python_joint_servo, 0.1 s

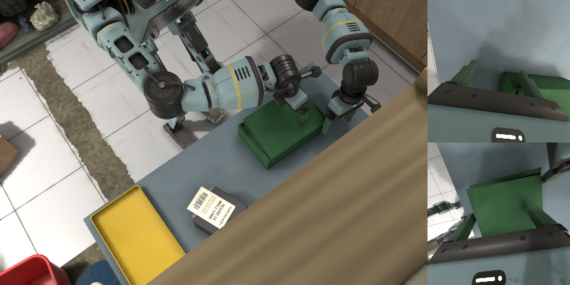R joints 115 9 -89 75 88 -75 -18, 570 38 876, 7 23 -97, 99 -12 4, 108. L joints 105 11 -73 42 79 -78 21, 697 117 821, 10 -22 -97, -14 -97 21, 90. Torso joints 377. Base. Camera 891 -486 1914, -34 23 -91, 66 75 -6
right.servo_j([2.007, 0.165, -1.554, 1.309, 1.535, -1.316, -0.313])
right.gripper.move(0.108)
left.servo_j([1.838, 0.193, -1.272, 0.734, 1.376, -1.361, 0.366])
left.gripper.move(0.090)
torso.move(0.377)
base.move(0.000, 0.000, 0.000)

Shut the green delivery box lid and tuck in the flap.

right.servo_j([2.001, 0.162, -1.552, 1.301, 1.549, -1.322, -0.320])
right.gripper.move(0.107)
left.servo_j([1.839, 0.193, -1.272, 0.733, 1.376, -1.361, 0.365])
